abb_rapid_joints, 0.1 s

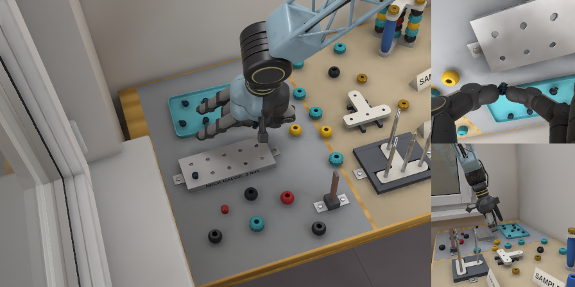R joints 1 45 39 110 -67 35 5, 688 299 827, 28 1 -96, 21 97 8, 8, tips 0 -18 158, 30 113 166, 0 13 160, -30 113 167. Torso joints 447. Base. Camera -47 462 1715, 62 -6 -78, -19 -98 -8
MoveAbsJ [1.3,44.5,38.7,109.7,-67.0,35.1,5.2], vmax, fine, tool0;
g_MoveTo 7.6;
Set_thumb [0.0,-17.6,158.2];
Set_index [30.3,113.3,166.5];
Set_middle [0.0,13.3,160.5];
Set_ring [-30.3,113.2,166.5];
Set_torso [447.2];
Set_base [0.0,0.0,0.0];

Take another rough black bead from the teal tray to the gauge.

MoveAbsJ [-6.6,42.2,32.6,111.5,-70.6,37.5,24.5], vmax, fine, tool0;
g_MoveTo 0.0;
Set_thumb [0.0,-16.0,157.3];
Set_index [30.3,117.8,162.8];
Set_middle [0.0,9.8,159.1];
Set_ring [-30.3,117.7,162.8];
Set_base [-0.2,0.0,0.0];
